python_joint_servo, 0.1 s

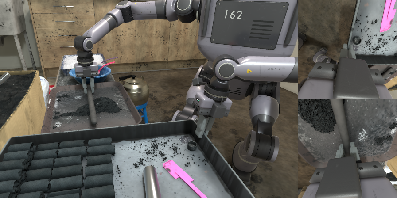R joints 29 87 -52 84 89 -67 -49, 337 -584 26, -1 0 -100, 72 -70 0, 21. L joints 71 6 -89 82 67 -78 116, 439 -39 45, 10 -13 -99, 63 -76 16, 5. Torso joints 74. Camera 967 39 402, -80 -40 -44, -46 89 3
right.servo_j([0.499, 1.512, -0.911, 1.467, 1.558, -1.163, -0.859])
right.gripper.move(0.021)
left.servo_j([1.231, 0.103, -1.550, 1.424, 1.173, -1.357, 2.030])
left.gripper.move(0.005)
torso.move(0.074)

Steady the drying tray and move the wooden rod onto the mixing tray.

right.servo_j([0.492, 1.502, -0.916, 1.457, 1.555, -1.149, -0.862])
right.gripper.move(0.000)
left.servo_j([1.233, 0.098, -1.552, 1.418, 1.175, -1.362, 2.028])
left.gripper.move(0.000)
